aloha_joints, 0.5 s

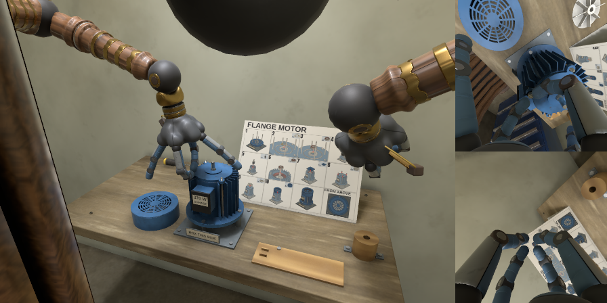R joints 73 103 -131 146 4 -75 11, 579 -412 288, 78 -26 -57, 12 95 -27, 19, tips 0 -19 179, 19 0 178, 0 19 178, -20 0 178. L joints 38 93 -114 131 70 -61 -70, 491 57 194, 8 -16 -98, 97 23 4, 13, tips 0 16 162, 136 0 165, 0 -17 163, -136 0 166. Torso joints 420. Base. Camera -138 -316 569, 85 35 -39, 37 -93 -2
[0.669, 1.630, -1.994, 2.287, 1.222, -1.059, -1.217, 0.07, 0.000, 0.016, 0.162, 0.136, 0.000, 0.165, 0.000, -0.017, 0.163, -0.136, 0.000, 0.166, 1.273, 1.801, -2.278, 2.540, 0.072, -1.314, 0.192, 0.10, 0.000, -0.019, 0.179, 0.019, 0.000, 0.178, 0.000, 0.019, 0.178, -0.020, 0.000, 0.178, 0.420, 0.000, 0.000, 0.000]

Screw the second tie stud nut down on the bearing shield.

[0.685, 1.487, -1.920, 2.335, 1.070, -1.302, -0.289, 0.07, 0.000, 0.017, 0.163, 0.146, 0.000, 0.158, 0.000, -0.017, 0.163, -0.145, 0.000, 0.159, 1.275, 1.810, -2.270, 2.544, 0.082, -1.312, 0.191, 0.10, 0.000, -0.019, 0.179, 0.019, 0.000, 0.178, 0.000, 0.019, 0.178, -0.020, 0.000, 0.178, 0.416, 0.000, 0.000, 0.000]
